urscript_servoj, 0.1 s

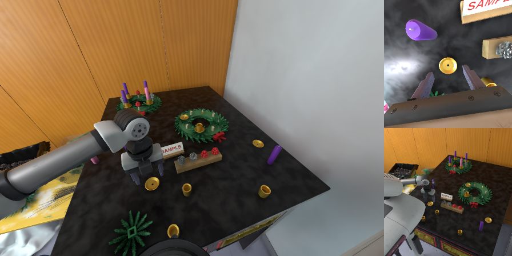R joints -78 104 69 137 66 94 -68, 541 33 58, 0 1 -100, 11 -99 -1, 70. Torso joints 667. Base. Head -18 38. Camera 252 -27 471, 75 -25 -62, -31 -95 0
servoj([-1.3615, 1.8116, 1.2102, 2.3877, 1.1513, 1.6399, -1.1934])
rq_move(93)
set_torso([0.667])
set_base([0.000, 0.000, 0.0000])
set_head([-0.3181, 0.6654])

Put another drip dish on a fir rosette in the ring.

servoj([-1.3618, 1.8096, 1.2152, 2.3903, 1.1560, 1.6372, -1.1938])
